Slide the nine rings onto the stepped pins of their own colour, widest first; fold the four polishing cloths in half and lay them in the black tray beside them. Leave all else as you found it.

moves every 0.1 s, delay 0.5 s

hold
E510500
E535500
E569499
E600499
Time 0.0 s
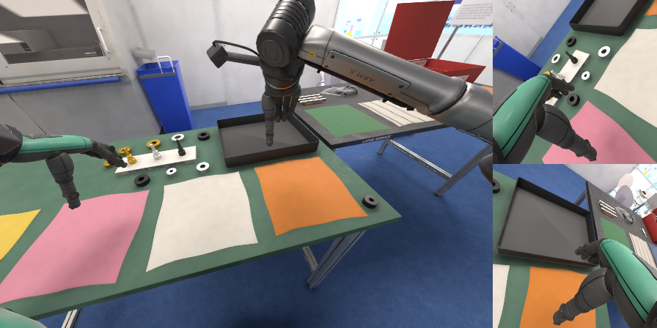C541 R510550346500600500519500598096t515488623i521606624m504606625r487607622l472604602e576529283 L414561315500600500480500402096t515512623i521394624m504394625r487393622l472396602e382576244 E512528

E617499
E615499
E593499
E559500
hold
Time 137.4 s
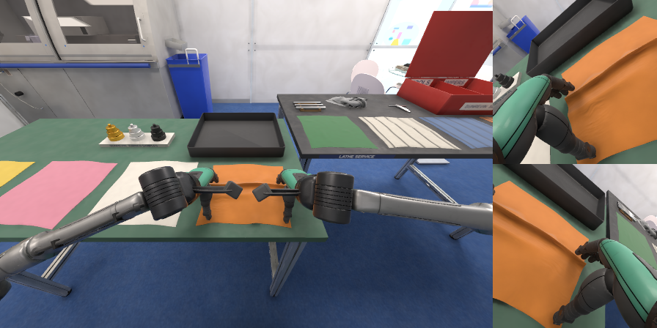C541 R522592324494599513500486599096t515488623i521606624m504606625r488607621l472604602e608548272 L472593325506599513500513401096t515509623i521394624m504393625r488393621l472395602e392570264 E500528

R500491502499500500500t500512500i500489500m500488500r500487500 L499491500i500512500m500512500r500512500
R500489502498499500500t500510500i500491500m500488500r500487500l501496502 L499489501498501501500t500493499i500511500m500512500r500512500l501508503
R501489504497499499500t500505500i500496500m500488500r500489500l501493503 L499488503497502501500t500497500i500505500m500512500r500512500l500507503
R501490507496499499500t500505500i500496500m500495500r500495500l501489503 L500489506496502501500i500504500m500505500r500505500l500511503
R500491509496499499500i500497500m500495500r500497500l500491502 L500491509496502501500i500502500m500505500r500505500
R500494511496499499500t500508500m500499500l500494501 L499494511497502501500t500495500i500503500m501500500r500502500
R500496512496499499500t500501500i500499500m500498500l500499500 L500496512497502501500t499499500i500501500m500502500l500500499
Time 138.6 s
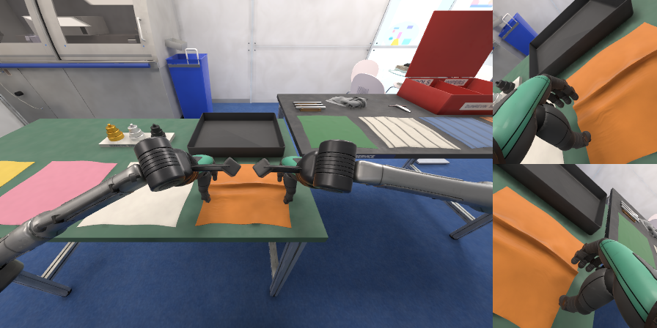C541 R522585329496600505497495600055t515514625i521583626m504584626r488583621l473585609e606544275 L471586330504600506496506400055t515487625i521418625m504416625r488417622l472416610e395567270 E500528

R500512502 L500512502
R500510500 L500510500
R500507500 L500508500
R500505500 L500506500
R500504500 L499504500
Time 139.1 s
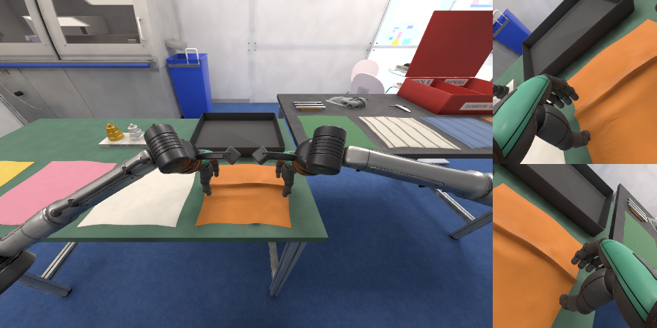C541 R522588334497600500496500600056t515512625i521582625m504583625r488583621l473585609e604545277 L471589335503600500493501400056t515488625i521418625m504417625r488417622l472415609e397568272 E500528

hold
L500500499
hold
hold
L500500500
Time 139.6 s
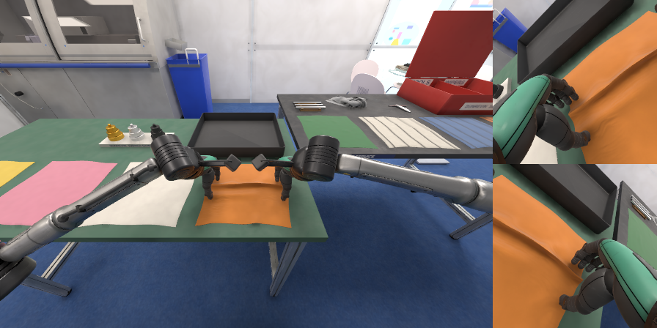C541 R522592334497600500496500600056t515512625i521582625m504583625r488583621l473585609e604547277 L471593335503600501493501400056t515488625i521417625m504417625r488417622l472415609e396569270 E500528

R500501500 L500501500
R500503500 L500503500
R500504499 L500504500
R500504499 L500504500
L500504500
R500504500m500499500
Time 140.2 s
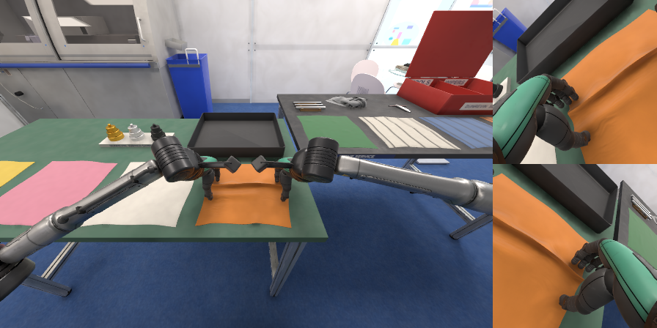C541 R522593334497600500496500600056t515512625i521582625m504583625r488583621l473585609e604547277 L471594335503600501493501400056t515488625i521417625m504417625r488417622l472415609e396570270 E500528

L500505500
Rt500499500
hold
hold
Rt500505500i500495500m500495500r500495500l500496500 L500504500t500495500i500505500m500505500r500505500l500507500
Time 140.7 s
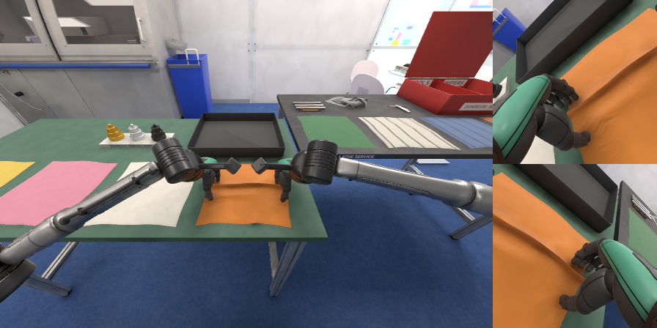C541 R522594335497600500497499600056t515512624i521582625m504583625r488583621l473585609e604547277 L471595336503600501493501400056t515489624i521418625m504418625r488417622l472415609e396570270 E500528

L500504500499500501500
R500504500499500500500i500495500r500495500 Li500505500r500505500l500507500
Ri500495500m500500501r500495500l500497500 L500504500498500500500i500505500m500501500r500505500l500506500
R500504499498500500500r500495500l500496500 Lt500495500i500505500r500505500l500507500
Rt500500499i500496500r500495500 Lt500495500i500505500r500505500l500506500
Rt500499500i500496500r500495500l500497500 Lt500495500i500506500r500505500l500506500
R500504499i500496500r500495500l500497500 Lr500505500l500505500
Ri500496500r500495500l500496500 Lt500495500i500501500r500505500l501505500
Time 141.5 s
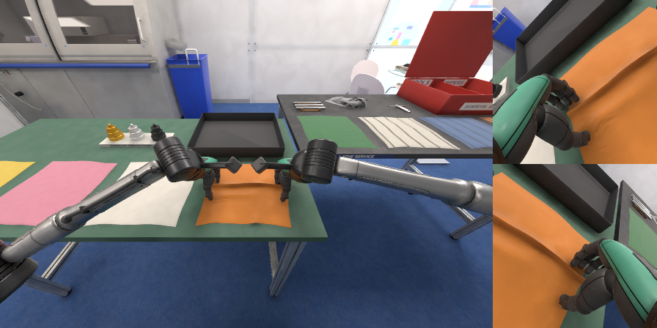C541 R522593335497600500497500600051t515513625i521576625m504583625r488576621l473580609e604547277 L471594336503600499494499400051t515486624i521422626m504419625r488424622l472424609e397570271 E500528

Ri500496500r500495500 Lt500495500r500505500l501505500
Ri500496500r500495500l500496500 Lt500494499r500505500l500505500
Ri500496500r500495500l500496500 Lr500505500l500504500
Ri500496500r500495500l500496500 Lt500494499m500500501r500505500l500504500
Ri500496500r500495500l500495500 Lt500496500r500505500l500504500
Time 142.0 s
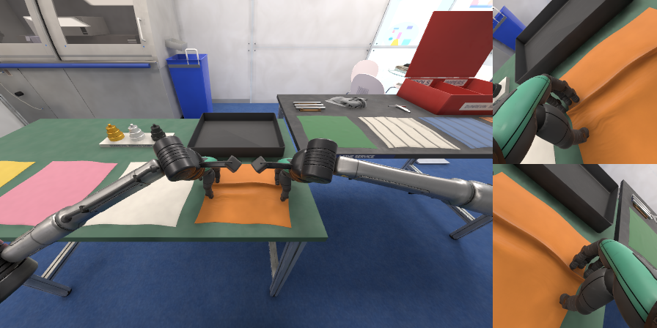C541 R522593335497600500497500600048t515513624i521570625m504583625r488569621l473575609e604547277 L471594336503600500494500400047t515482625i521422626m504419625r488431622l472432609e397570271 E500528

Ri500495500r500495500l500495500 Lr500505500l500504500
Ri500495500r500495500l500495500 Lt500497501r500505500l500504500
Ri500495500r500495500l500494500 Lt500496500r500505500l500504500
R500505499t500499500i500494500r500495500l500494500 Lt500496500r500505500l500504500
Ri500494500r500495500l500494500 Lt500494500r500505500l500504500
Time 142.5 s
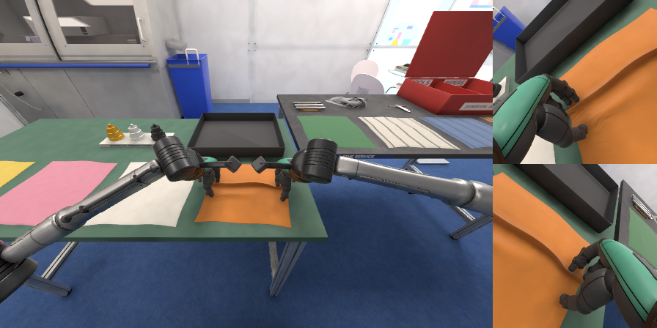C541 R522593335497600500497500600046t515513625i521566625m504583625r488562622l472569610e604547277 L471594336503600500494500400041t515476624i521422626m504419625r488438622l472439609e397570271 E500528

Ri500493499r500495500l500494500 Lr500505500l500504500
R500504499t500508500i500495499m500499500r500508500l500504500 Lt500494500r500505500l500505500
Rt501517498i499491497m500496499r500511500l500508500 Lt500493500r500505500l501505500
R500505499t501524496i499486495m500493499r500510500l500507500 Lt500496499i500502500m500501500r499499500l500500501
Rt502523494i499484494m500492499r500502500l500501500 Lt501488497i500507499m500504499r500477500l499480501
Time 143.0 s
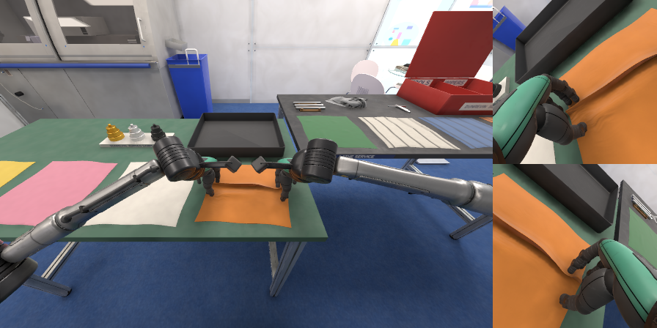C541 R522593335497600500497500600044t515513625i521561626m504582625r488554622l472560610e604547277 L471594336503600500494500400039t515473625i521422626m504418625r488446622l472445609e397570271 E500528

Rt501516496i499486496m500493500r500497500l500497500 L500504500t502480493i499511498m500507499r500477500l500476500
Ri499489497m500494500r500496500l500496500 Lt502475491i499513497m500508498
Rt501509498m500495500r500496500l501496500 L500503499t502484494m500507499
Rt501512496i500488496m500495499r500496500l501496500 L500503499i500506499m500505500r500499500
R500504498t501513496i500488496m500495499r500496500l500496500 Li500504499m500504500r500501500l500501500
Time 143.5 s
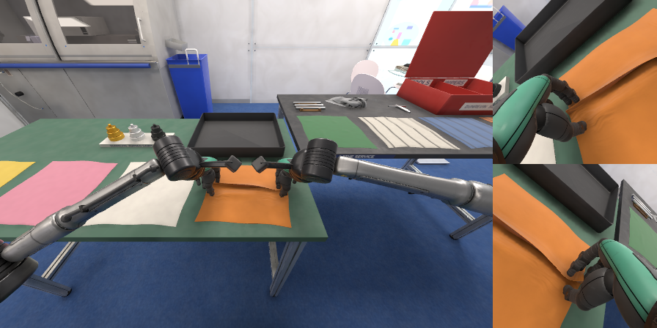C541 R522594335497600500497500600015t516534621i521551624m505576624r488563622l472565610e604547277 L472594336503600499494499400035t515471625i521424626m504418625r487446622l471446610e397570271 E500528

Rt501510497i499490496r500497500 Li500504499
Rt502511497i498490496m500496500r500497500l500497500 Lt500497499i500505499m500504500r500502500
R500500500500500500500t500496503i499501500m499499502r500495500l500495500 L500500500500500500500
Rt500498503m499498502r500495500l500494500
Rt500500502m499498501r500494500l500494499 Lt500496499r500501500l500501500
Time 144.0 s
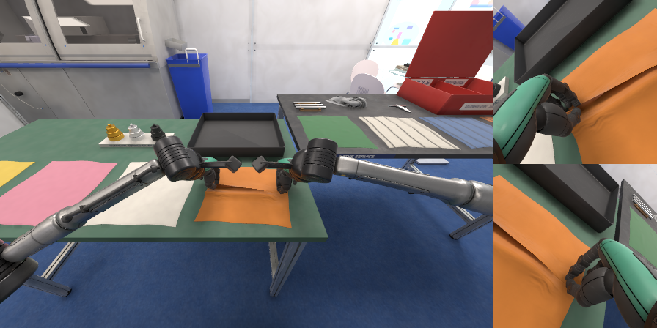C541 R522594335497600499497500600005t515538621i522546624m505569624r488557622l473559610e604547277 L471595336503600499494499400005t517449618i521434624m504424624r487428622l472427609e397570271 E500528

Rt500503501i499500500m500496501r500495500l501496499 Li500505499m500502500l500502500
Rt500505500m500496500 Lr500501500
Rt500506500m500495500 Lt500495498i500506499m500502500r500502500
Rt501506500m500494500 Lm500502500l501501500
Rt501507500 Ll501501500
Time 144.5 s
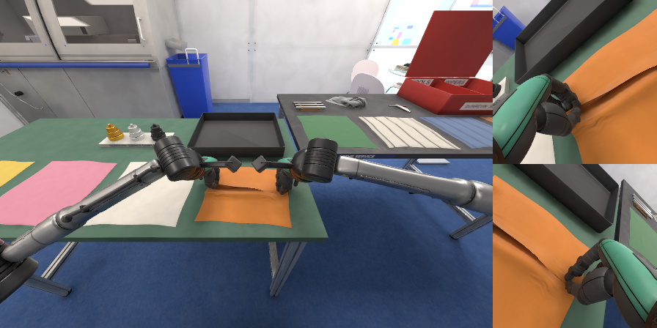C541 R522593335497600500497500600005t515536624i521547624m504566625r488550622l472551610e604547277 L471595336503600499494500400003t517449618i521435624m504428624r487430622l472428609e397570271 E500528

Rt501508499m500499499 Li500507498m500502500l500502500
Ri499499500m500497499r500502500l500502500 Lt500494498r500501500
Rt502514495i499494498m500495498l500501500 Ll500501500
Rt503521491i498489496m500493498
Rt503523489i498487494m501493497 Li499508498m500502499r500501500l500501500
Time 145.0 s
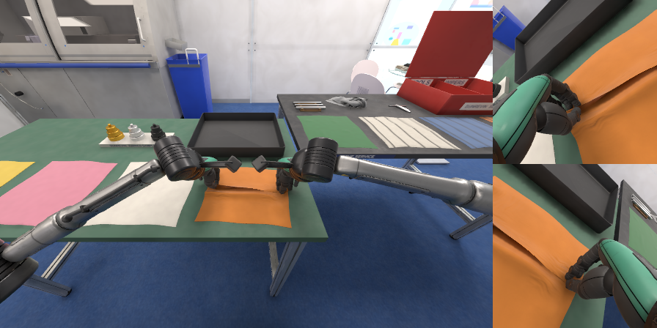C541 R523593335497600500497500600001t514539626i522549625m504562626r488547622l473549609e604547277 L471595336503600499494499400001t517448619i521435624m504429624r487433622l473430609e397570271 E500528

Lt500494497m500502500l500501500
hold
Rt508518492 Li500509498
Rm500497499
Ri503487495 Lr500501500l500501500
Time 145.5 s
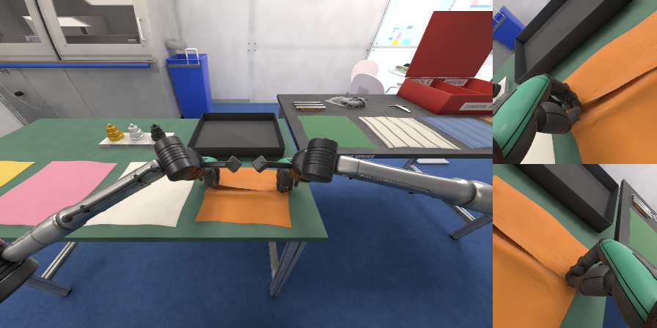C541 R522593335497600499496500600000t511546623i520550625m504557624r488549622l473550609e604547277 L472595336503600499494499400000t517448619i521435624m504430624r488434622l472432609e397570271 E500528

Lt500493497m500501500
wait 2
Rt506516493
Li500510498
Li500510497r500501500
Lt500492496l500501500
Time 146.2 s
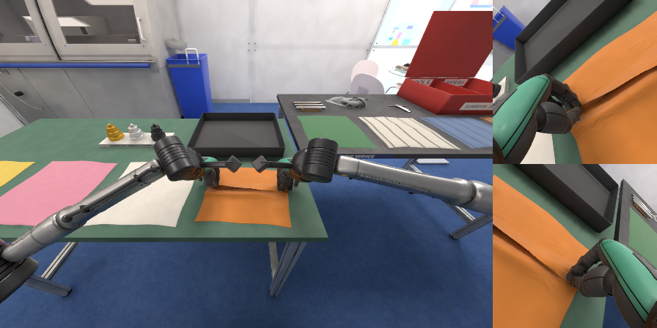C541 R523593335497600500497500600000t511549622i521547625m504557624r488549622l473550609e604547277 L471595336503600499494500400000t517448619i521435625m504432624r488435622l472433609e397570271 E500528

Lm500501499
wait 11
R500499500 L500499500
R500497500 L500497500
R500494500 L500494500
R500492500 L500491500
R500490500 L500490499
R500488500 L500489499
R499487500i498493496r500502500l500502500 L500488500
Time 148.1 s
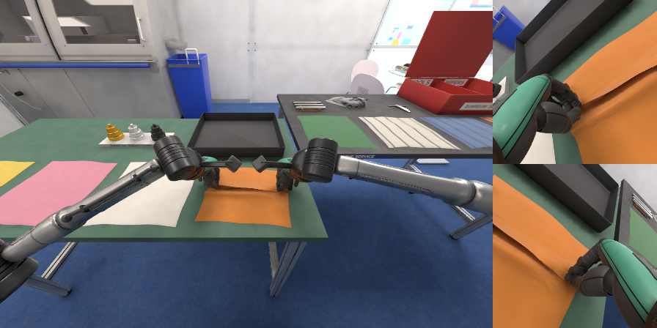C541 R523593335497600499497501600000t511549622i522546624m504558624r488549622l473550609e604547277 L471594336503600499494499400000t517448620i521435625m504433623r488436622l472434609e397570271 E500528

R499488500t505508497i499497498m500497499 L500487500
R500488500t504499500i500502500m500500501 L500488500
R500488499t504498501i501502501 L500488500
R500488500t503498500 L500488500
R500488500 L500488500
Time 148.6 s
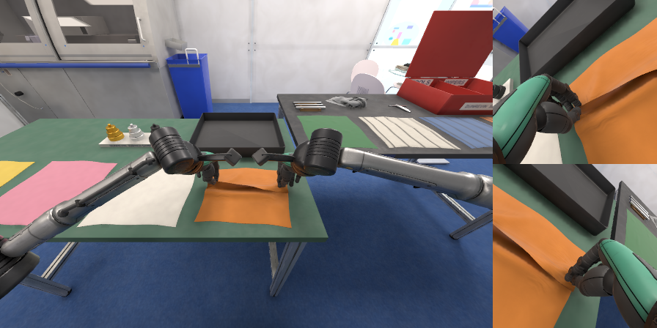C541 R522587335497600499497500600000t511550622i521547624m504558625r488550622l473551609e604545277 L471588336503600499494499400000t517448620i521435625m504434623r488436622l472434609e398568272 E500528

R500490500m500499499 L500490500
R500492499 L500492500
R500494500 L500494500
R500496500i501501501 L500496500
R500498500
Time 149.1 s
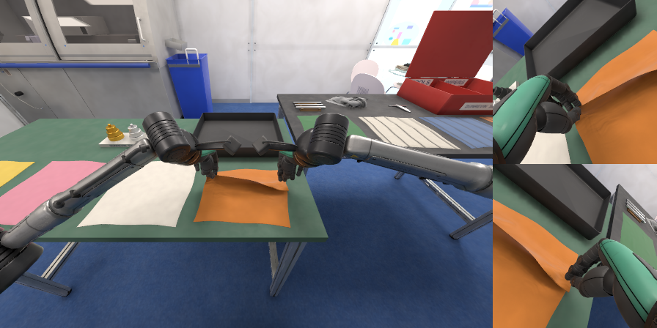C541 R523581335497600500497500600000t511547622i522548625m504559626r488551622l473552609e604543278 L471582336503600499494499400000t517448620i521435625m504434623r488436622l472434609e398566274 E500528

hold
Rt502499500
hold
hold
R499500500499500500500i501503501r500501500l500501501 L500501498
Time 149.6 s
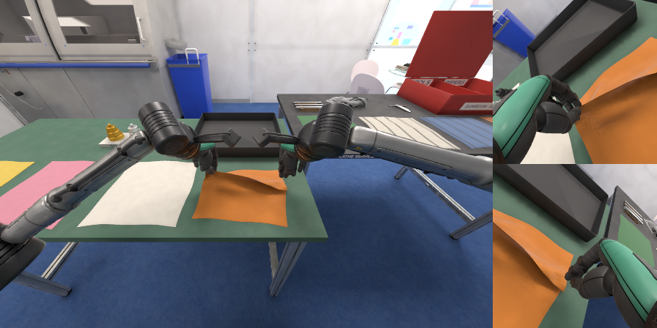C541 R523579335497600499497501600000t511547622i522548625m504559625r488551622l473552609e604542278 L471580336503600499494499400000t517447619i521435625m504434623r488436622l472434609e399565275 E500528

R499501501t502489502i502511503m500507501r499510501l498509503 L500503496
R498502501497501500500t501470504i503530505m500519502r499524502l497524503 L501505495
R498503501496501500500t501463502i501537502m500523501r500534500l499531500 L501506494
R497503502495501500500t501467500i500532499m500523499r501526499 L501509492
R497503502495500500500i498518497m500515499l501514497 L501511491500499500500
R496503502495500500500i498509497r500508499l502508498 L500512492
R497504502495501500500t501497500i498503499 L501512493
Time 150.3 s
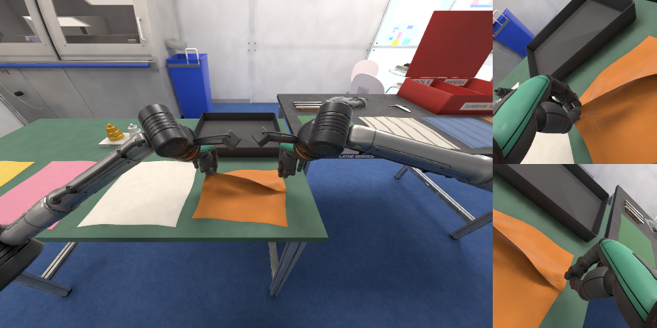C541 R522579335497600497497503600010t512536624i524557628m504565626r487560623l470562612e603542279 L472581335502600499494499400000t517447619i521435625m504434623r488436622l472434609e399566275 E500528

R497504502494501500500 L501514494
R497504502494501500500i499500500l501502499 L501513495
R497503502496501499500t501501501 L501512496
R497503502497501499500 L501509498501499500500
R498502501497500500500t501501500 L500506499
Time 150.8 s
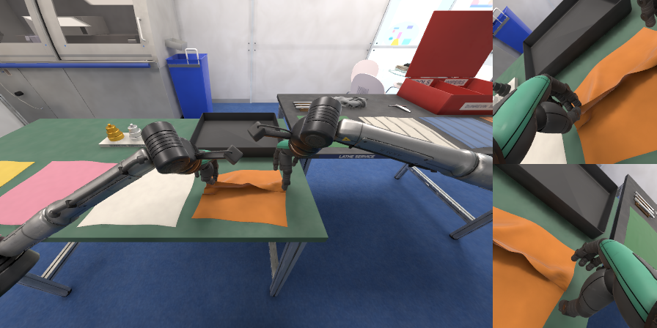C541 R520581336497599488498512599071t513504624i522590626m504589626r487589622l472590609e599542282 L472587331503600499494499400000t517447619i521435625m504434623r488436622l472434609e397569272 E500528

R499501500 L500504499
R500500500
L500501500
hold
hold
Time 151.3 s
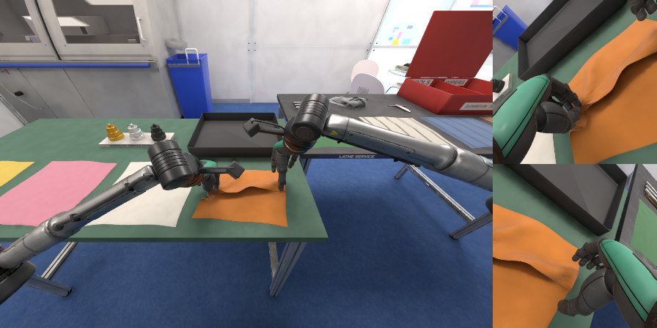C541 R519583337498598480500520598070t515504625i522590626m504589626r487590622l473589609e596542284 L473592329503600500495500400000t517447619i521435625m504434623r488436622l472434609e396571269 E500528

R500500500 Lt500493497
Lt499506502i499502500m500495502r500494501l500495501
Lt498530506i500487501m500485502r500484501l500485501
Lt499542506i500477501m500482502r500480500l500477500
Lt499540503i500475500m500482501l500483499
Lt500526499i500485499r500488499l501492499
Li500495500m500495500l501496499
Lt500505499
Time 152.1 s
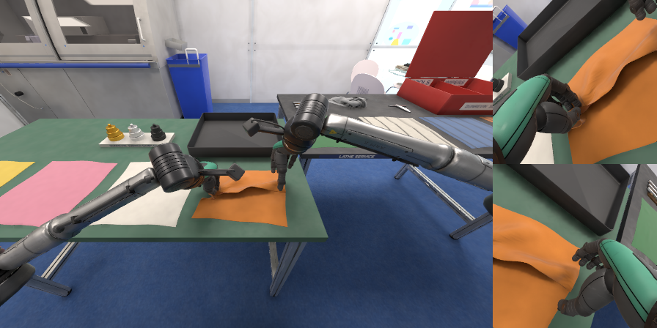C541 R519583337498598479499521598070t515505624i522590626m504589626r487590622l473589609e596542284 L473593329503600500495500400008t516454622i521434625m504428625r488430623l472428610e396571269 E500528

Li500501500
hold
hold
hold
hold
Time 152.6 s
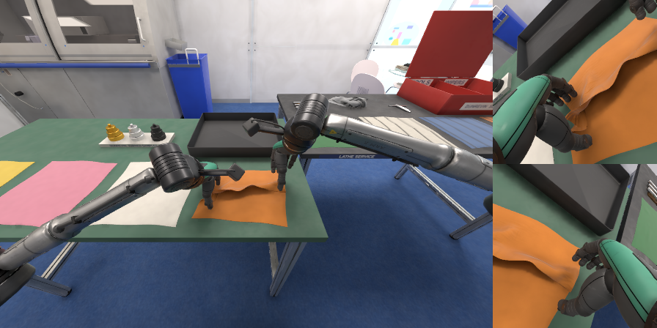C541 R519583337498598479499521598070t515505624i522590626m504589626r487590622l473589609e596542284 L473593329502600500495500400070t515495624i521410626m504411626r487411622l472410609e396571269 E500528

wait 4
L500498499
L500497500
L500494500
L500492500e499494504
L500490501498500500500
L500489502496499500500
L500489503494499500500
L500489505492498500500
L499491508491498500500
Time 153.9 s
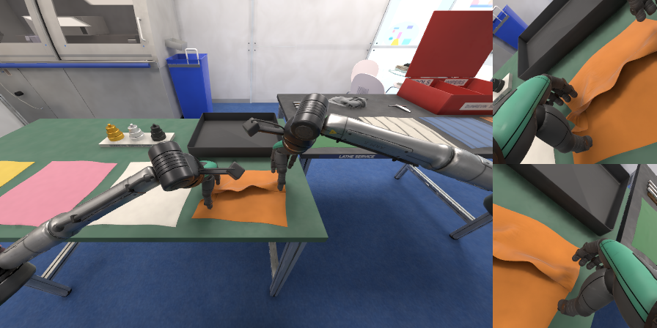C541 R519583337498598479499521598070t515505624i522590626m504589626r487590622l473589609e596543284 L473591329502600500495500400070t515496624i521411625m504411626r487411622l473409609e396570270 E500528

L499493509492498500500
L500495509493499500500
L500496508495499500500
L499499505496499501500
L500499503
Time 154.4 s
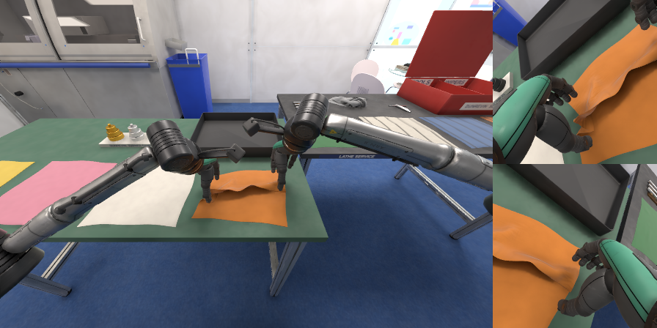C541 R519583337498598479499521598070t515505624i522590626m504589626r487590622l473589609e596542284 L472586331503599488498488401070t515496624i521411625m504411626r487411622l473409609e400567275 E500528

L500499502499500500500
hold
hold
hold
R501500501499500500500 L499502500
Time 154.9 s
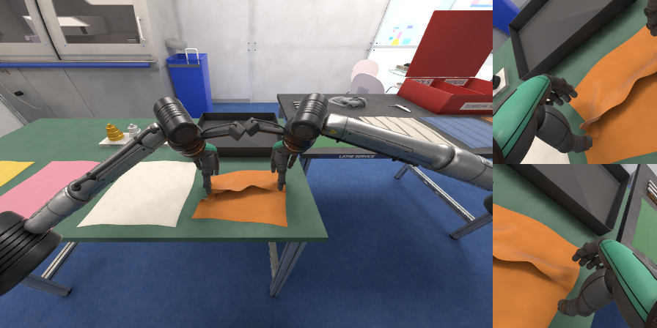C541 R519583337498598479499521598070t515505624i522590626m504589626r487590622l473589609e596542284 L472584334502598479500479402070t515496624i521411625m504411626r487411622l473409609e404566279 E500528

R502501503 L499503501499500500500
R504503505498499500500 L498505502498501500500
R505505506497498500500 L498506502497502500500
R504508505496497501500 L499508501496503499500
R503510504496497501500 L499510501496503499500
R502510502 L499509500
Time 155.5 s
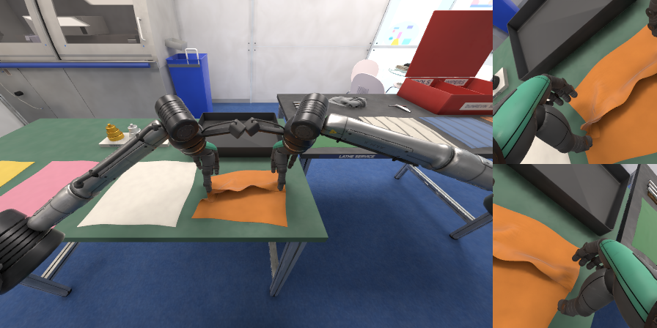C541 R519583337498598478499522598070t515505624i522590626m504589626r487590622l473589609e596543284 L472585335503598478500478402070t515496624i521411625m504411626r487411622l473409609e404566279 E500528

R501509501499500500500 L500507500
R500506500 L500505500
R500503500 L500503500
hold
hold
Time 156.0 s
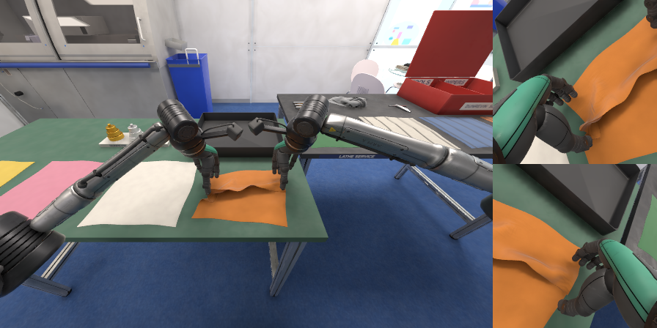C541 R521587339498596472495527596070t515505624i522590626m504589626r487590622l473589609e596544284 L471589335502596472496473404070t515496624i521411625m504411626r487411622l473409609e404567278 E500528

R500500499
hold
hold
hold
R500500500 L500500500
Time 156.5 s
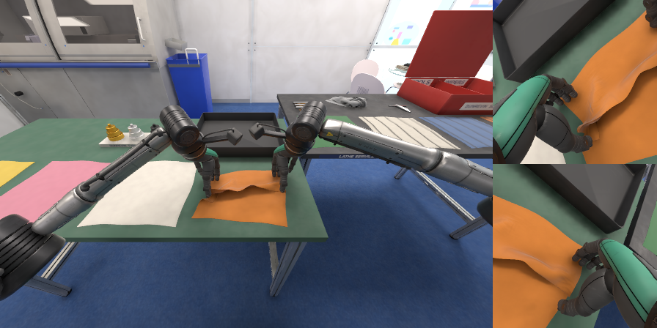C541 R521590340498596472495528596070t515505624i522590626m504589626r487590622l473589609e596545284 L471591335502596473496473404070t515496624i521411625m504411626r487411622l473409609e404567278 E500528

R500501500 L500502499
R500502499 L500503499
R500503499 L500502499
R500503499 L500502499
R500503498 L500503499
hold
R500503499i499499499
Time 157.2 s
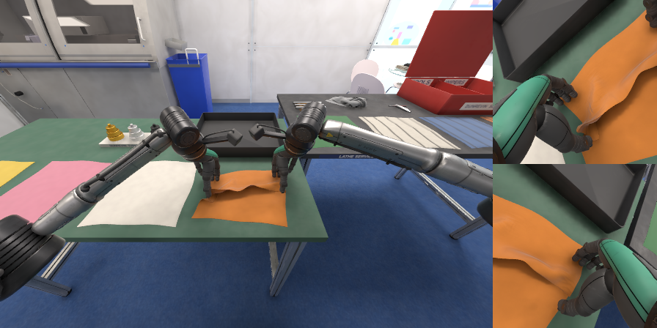C541 R521590339498596472495528596070t515505624i522590626m504589626r487590622l473589609e596545284 L471591335502596473496473404070t515496624i521411625m504411625r487411622l473409609e404568278 E500528

hold
hold
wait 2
R500503500 L500502500m499499500
R500503501 L500502502
R500503502 L500503505
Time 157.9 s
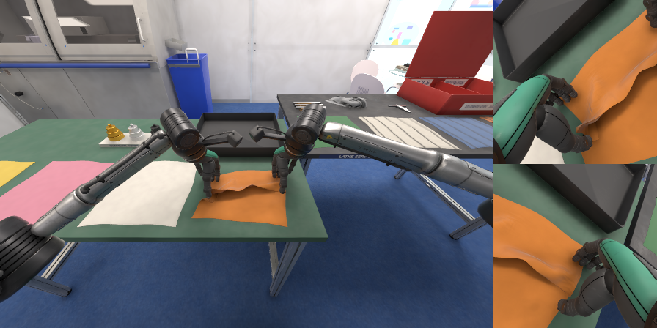C541 R521591340498596473495527596069t515505624i521589625m504589625r487590622l473589609e596545284 L471592335502596474496474404070t515496624i521411625m504411625r487411622l473409609e404568278 E500528

R501503503 L500503507
R501504504 L500503508i500497500m500497501
R501504505 L500503508i500495500m500496501
R501504506i501502501m499505501 L500504509i500494500m500495501
R501504506m499507501 L500504509i500492499m500493501
R501504506i501505501m499508501 L500505509
R501505507i500507500m499509501 L500505510i500490499m500491501
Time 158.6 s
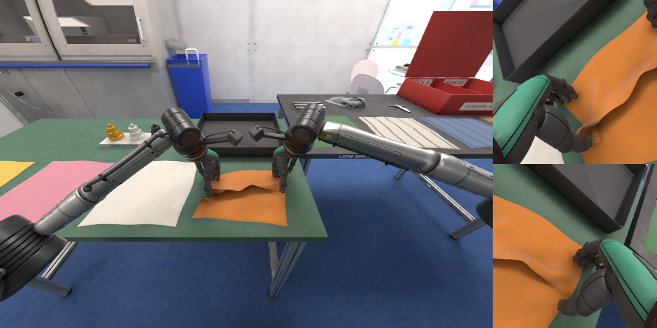C541 R521591341498596473495527596067t515505624i521588625m505586625r487590622l473589609e595545285 L471592338502596473495473404067t515496624i521415625m504414625r487411622l473409609e405568279 E500528

R501505507i500509499m499510500 L500505510
R501505508i500510499 L500506511i500490500m500489501
R501506508i500511499m499511500 L500506511i500489500m500488501
R501506508i500511499m500511501 L499506511m500487501
R501506508 L499506511i500488499m500487501
